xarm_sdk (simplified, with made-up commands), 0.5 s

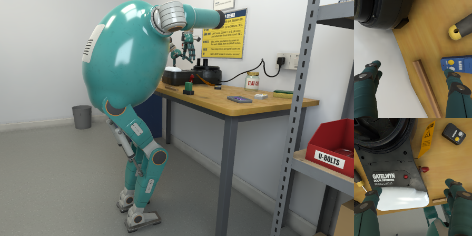R 419 151 931, 0 0 -100, -19 -98 0, 126, tips 0 -75 145, 12 74 146, -12 74 147. L 580 458 861, 55 -16 -82, -68 49 -55, 126, tips 0 75 146, 12 -74 147, -12 -74 147. Base. Camera -427 -1149 936, 50 83 -26, 86 -51 3
right.set_servo_cartesian([418.8, 150.8, 930.6, 179.9, 0.0, -10.8])
right.set_gripper_position(850)
right.move_thumb(0.0, -74.8, 145.3)
right.move_index(11.5, 73.8, 146.2)
right.move_middle(-11.5, 73.6, 146.6)
left.set_servo_cartesian([580.2, 457.7, 861.1, -146.2, 9.2, -119.8])
left.set_gripper_position(850)
left.move_thumb(0.0, 75.3, 145.5)
left.move_index(11.5, -74.4, 147.0)
left.move_middle(-11.5, -73.8, 146.7)
base.move(0.0, 0.0, 0.0)

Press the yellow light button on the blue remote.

right.set_servo_cartesian([418.8, 150.8, 930.4, 179.9, 0.0, -10.8])
right.move_thumb(0.0, -74.8, 145.7)
right.move_index(11.5, 74.3, 146.2)
right.move_middle(-11.5, 73.7, 146.6)
left.set_servo_cartesian([579.2, 456.4, 823.8, -146.3, 9.2, -119.8])
left.set_gripper_position(848)
left.move_thumb(0.0, 74.7, 146.1)
left.move_index(11.5, -74.3, 147.1)
left.move_middle(-11.5, -73.7, 146.8)
base.move(0.1, 0.0, 0.0)
